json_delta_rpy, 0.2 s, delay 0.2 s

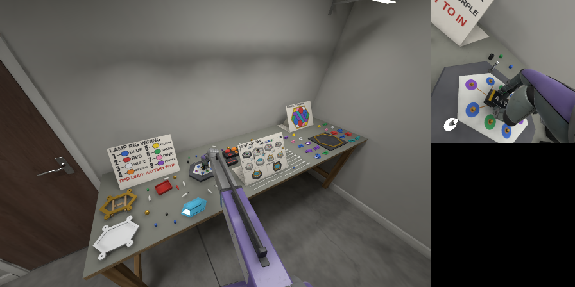R 874 59 904, 0 0 -100, 95 30 0, 28, tips 15 25 122, 24 67 123, 6 68 123, -8 29 64, -17 31 56. Base. Camera 44 153 1703, 80 -17 -57, -21 -98 0

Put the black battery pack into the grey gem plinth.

{"arm": {"position": {"x": -0.5, "y": 0.0, "z": 11.4}, "grip": 0.39, "thumb": {"thumb_x": 0.0, "thumb_y": -4.7, "thumb_z": 0.1}, "index": {"index_x": 0.1, "index_y": 5.8, "index_z": 0.1}, "middle": {"middle_x": 0.0, "middle_y": 4.1, "middle_z": 0.1}, "ring": {"ring_x": 0.0, "ring_y": 0.0, "ring_z": 2.0}}}
